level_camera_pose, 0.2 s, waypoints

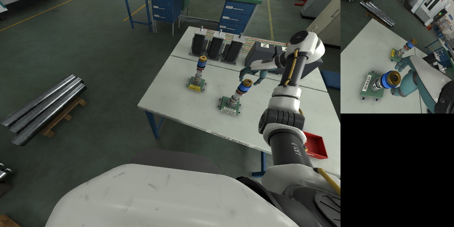R 427 449 469, 1 100 0, -81 0 58, 55, tips 9 10 124, 24 80 125, 6 80 125, -10 40 66, -22 39 60. Base. Camera 693, 0 86 51, 100 0 0
R607612367501600500419500558055t500500500i500500500m500500500r500500500l500500500 B500500500

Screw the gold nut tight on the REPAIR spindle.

R607612367500600500419500558052t506503500
